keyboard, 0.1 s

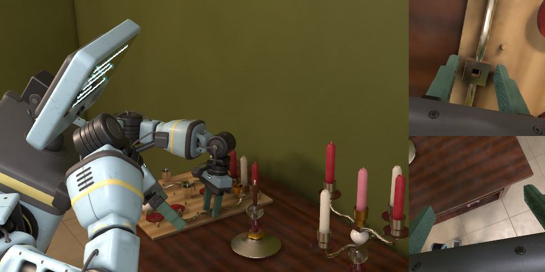R -93 574 1077, 54 82 20, 34 0 -94, 110. L -19 900 1675, -19 98 -9, -49 -1 87, 44. Base. Camera 928, -2 37 93, 100 4 0

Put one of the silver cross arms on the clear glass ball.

-
